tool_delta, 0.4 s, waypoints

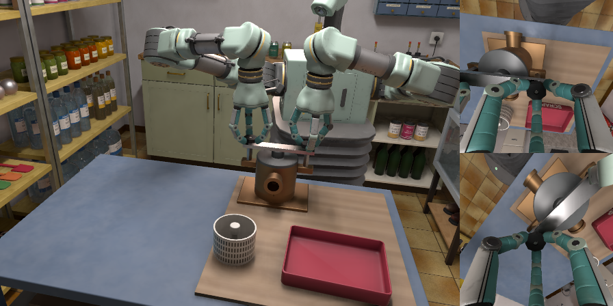R 63 390 887, 5 100 -1, 4 -1 -100, 26, tips 0 -23 146, 18 10 146, -17 10 146. L 209 392 860, -4 100 1, 91 3 41, 27, tips 0 22 145, 18 -10 145, -19 -10 146. Base. Camera 1446, 1 44 90, 100 -3 0

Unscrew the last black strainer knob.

R500500499500500504497t500500500i500500500m500500500 L500499499500500504498t500501500i501500500m500499500 B500500500
